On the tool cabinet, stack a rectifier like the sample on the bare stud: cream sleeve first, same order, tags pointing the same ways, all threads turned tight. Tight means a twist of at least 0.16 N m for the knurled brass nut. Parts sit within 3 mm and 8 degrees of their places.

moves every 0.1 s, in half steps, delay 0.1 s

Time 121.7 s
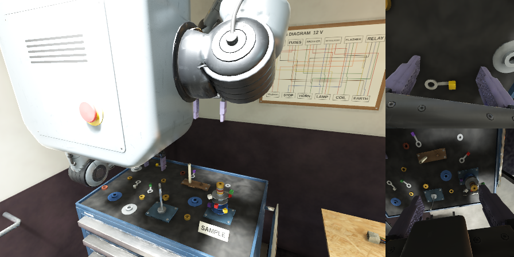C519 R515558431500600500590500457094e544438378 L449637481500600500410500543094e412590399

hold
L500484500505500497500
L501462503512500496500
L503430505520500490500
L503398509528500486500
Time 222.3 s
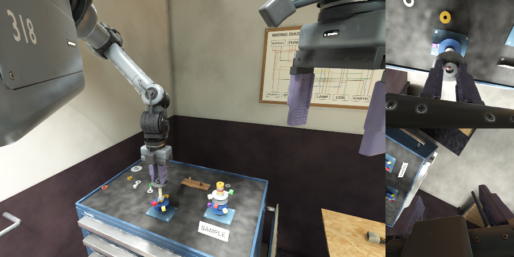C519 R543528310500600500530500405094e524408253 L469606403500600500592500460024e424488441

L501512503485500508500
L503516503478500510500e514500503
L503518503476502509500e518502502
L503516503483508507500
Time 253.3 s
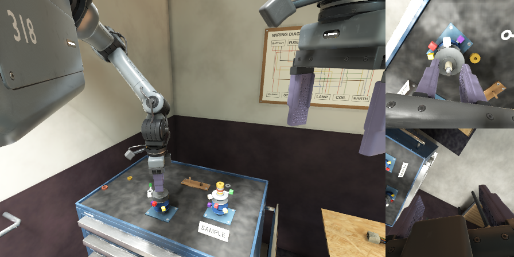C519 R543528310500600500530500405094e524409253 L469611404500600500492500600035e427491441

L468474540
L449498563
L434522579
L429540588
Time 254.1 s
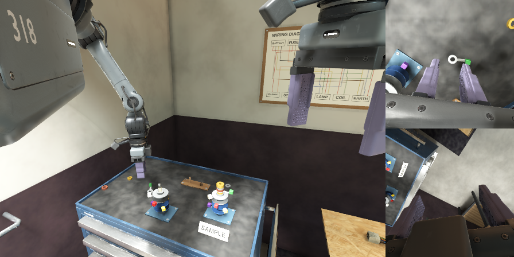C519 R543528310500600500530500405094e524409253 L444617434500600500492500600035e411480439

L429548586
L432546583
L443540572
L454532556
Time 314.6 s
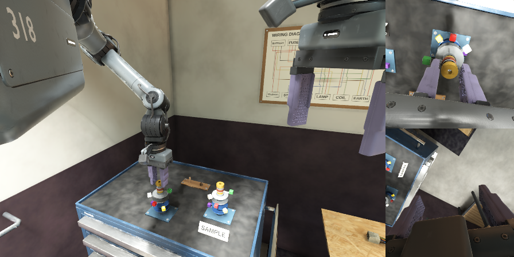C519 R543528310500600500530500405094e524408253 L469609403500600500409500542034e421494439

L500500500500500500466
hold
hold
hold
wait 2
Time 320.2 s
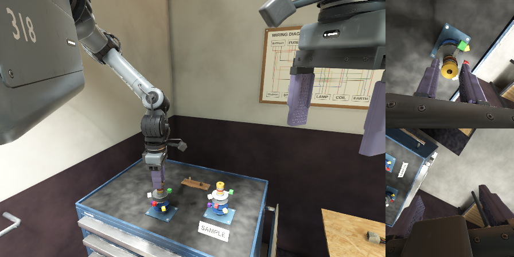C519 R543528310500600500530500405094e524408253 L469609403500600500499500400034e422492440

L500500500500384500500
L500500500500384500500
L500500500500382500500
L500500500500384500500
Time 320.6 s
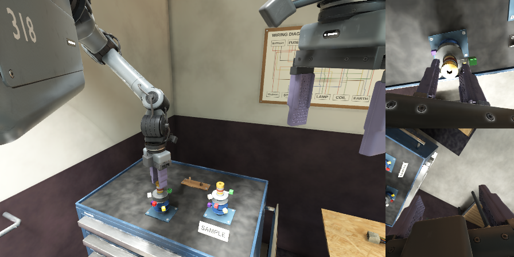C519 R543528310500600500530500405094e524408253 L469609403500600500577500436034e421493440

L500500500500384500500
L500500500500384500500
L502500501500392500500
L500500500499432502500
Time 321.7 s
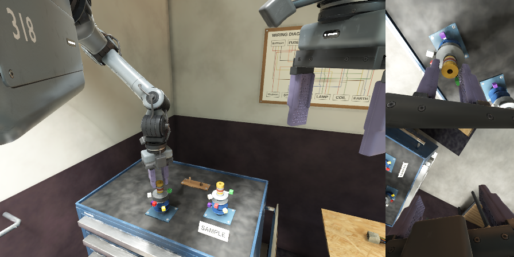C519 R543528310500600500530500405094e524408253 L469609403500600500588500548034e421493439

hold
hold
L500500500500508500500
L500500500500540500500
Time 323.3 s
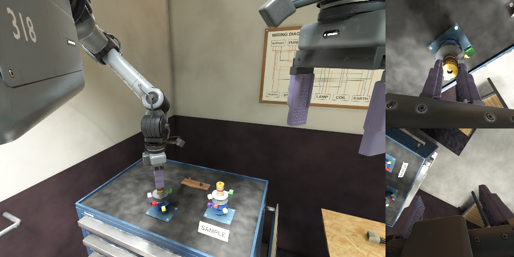C519 R543529310500600500530500405094e524408253 L469609403500600500520500402025e422493440

L501500498500566500500
L501500498500560500500
L501500498500560500500
L501500498500560500500
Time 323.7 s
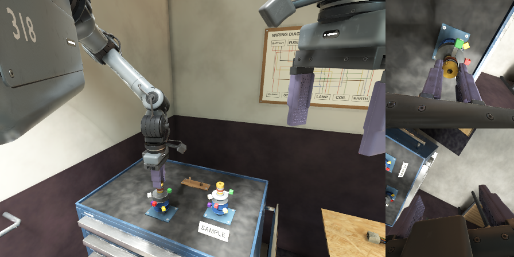C519 R543529310500600500530500405094e524408253 L469609403500600500467500405025e422493440

L501500498500560500500
L501500498499562502500
L498500499499562502500
L500500500500560500500
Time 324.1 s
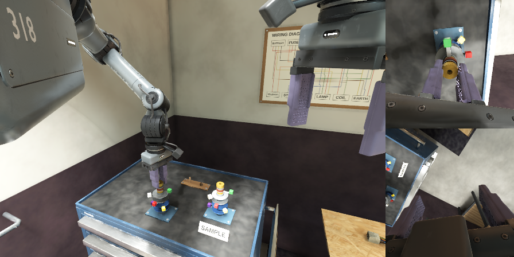C519 R543528310500600500530500405094e524408253 L469609403500600500429500429025e422493440

L500500500500560500500
L500500500500562500500
L500500500500558500500
L500500500500536500500
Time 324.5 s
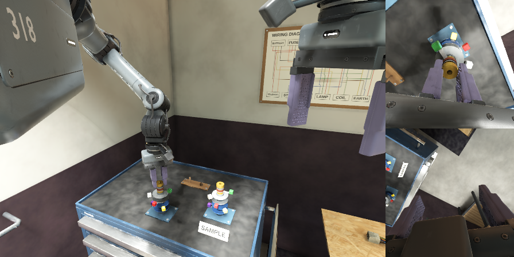C519 R543528310500600500530500405094e524408253 L469609403500600500406500467025e422493440

L500500500
hold
L500500500500502500500
hold
hold
L500500500500500500510
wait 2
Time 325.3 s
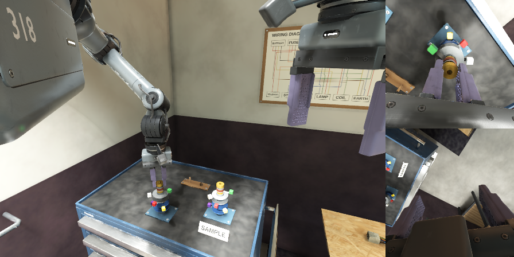C519 R543528310500600500530500405094e524408253 L469609403500600500402500482024e422493440

hold
hold
hold
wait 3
L500500500500492500500
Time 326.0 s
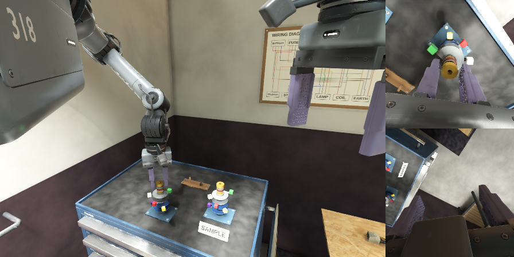C519 R543528310500600500530500405094e524408253 L469609403500600500402500482034e422493440

L500500500500452500500
L500500500500416500500
L500500500500436500500
L500500500500476500500
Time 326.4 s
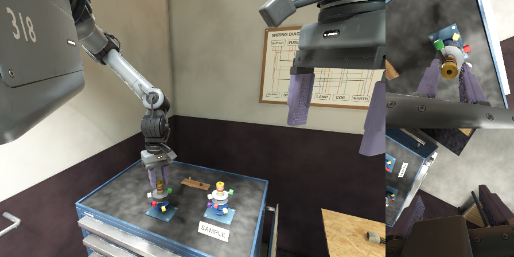C519 R543528310500600500530500405094e524408253 L469609403500600500416500446034e422493440

hold
hold
L500500500500500500466
hold
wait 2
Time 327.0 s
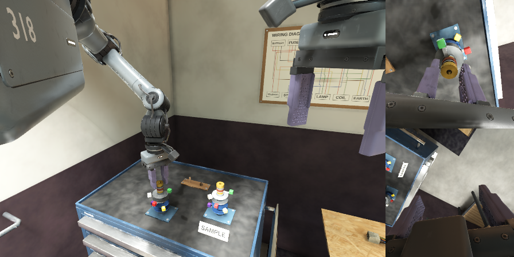C519 R543528310500600500530500405094e524408253 L469609403500600500419500441032e422493440

hold
hold
L500500500500506500500
L500500500500526500500
L500500500500550500500
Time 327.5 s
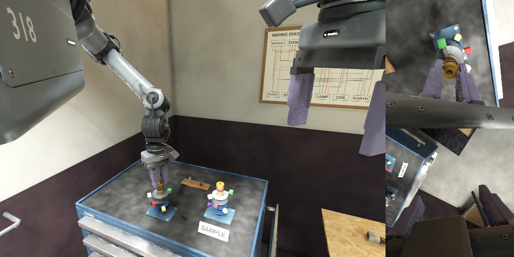C519 R543528310500600500530500405094e524408253 L469609403500600500418500442024e422493440

L500500500500560500500
L500500500500558500500
L500500500500536500500
L500500500500514500500
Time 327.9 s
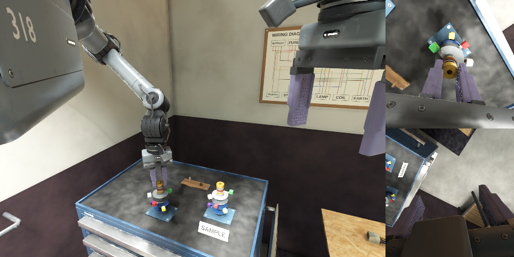C519 R543528310500600500530500405094e524408253 L469609403500600500403500478025e422493440

hold
hold
L500500500500500500510
hold
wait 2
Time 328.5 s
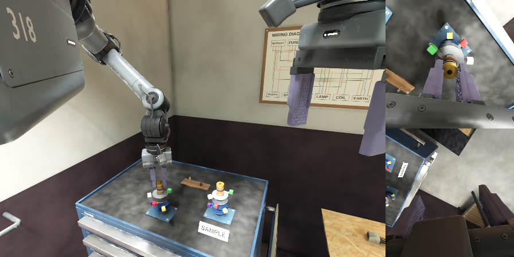C519 R543528310500600500530500405094e524408253 L469609403500600500401500483024e422493440

hold
hold
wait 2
L500480500500500500526
L503458497
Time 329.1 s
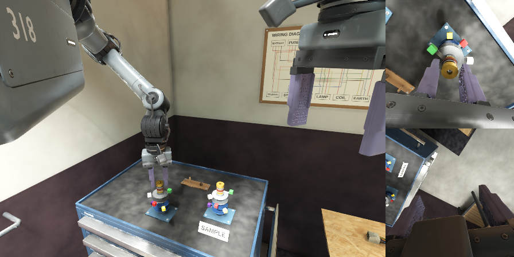C519 R543528310500600500530500405094e524408253 L469609403500600500401500483034e422493440

L506444494
L512438483
L521434475
L528436465
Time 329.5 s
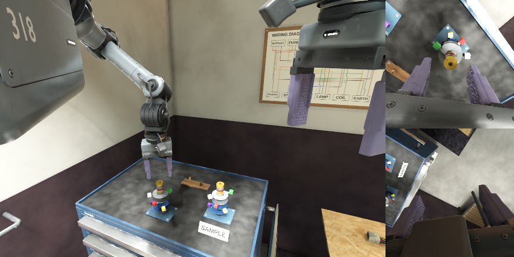C519 R543529310500600500530500405094e524408253 L470597401500600500401500483060e421488440

L538434456e542518506
L542432451e560528503
L537442459
L526458466e552516501
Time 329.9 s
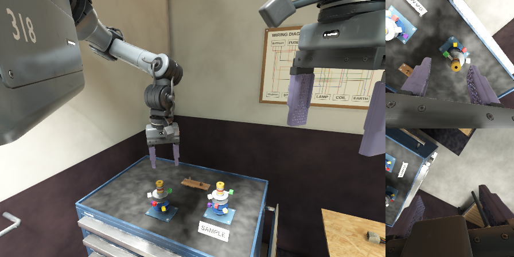C519 R543529310500600500530500405094e524408253 L478582392500600500401501483060e429491441

L521468475e547494505
L515476482e541484503
L508486490e524486504
L504494495e512490502
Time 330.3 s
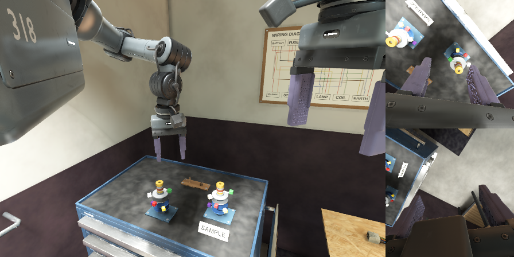C519 R543528310500600500530500405094e524408253 L483575386500600501401500483060e439491441

Le504496501
hold
hold
hold
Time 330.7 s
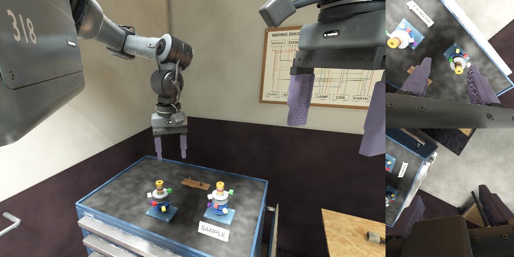C519 R543529310500600500530500405094e524409253 L483574386500600500401500483060e441490442

hold
hold
hold
hold
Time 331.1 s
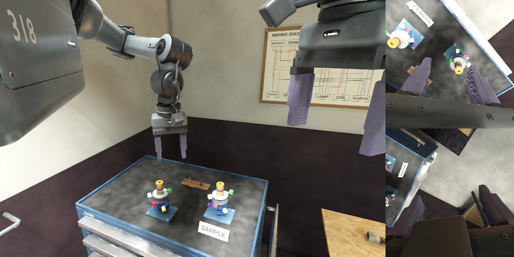C519 R543528310500600500530500405094e524408253 L483574386500600500401500483060e441490442

hold
hold
hold
hold
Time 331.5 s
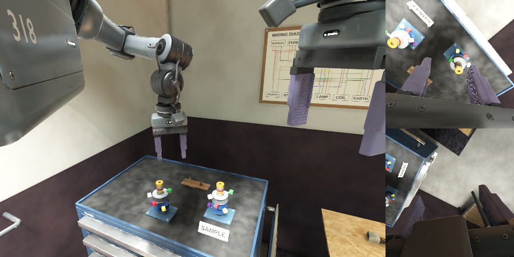C519 R543528310500600500530500405094e524408253 L483574386500600500401500483060e441490442

done
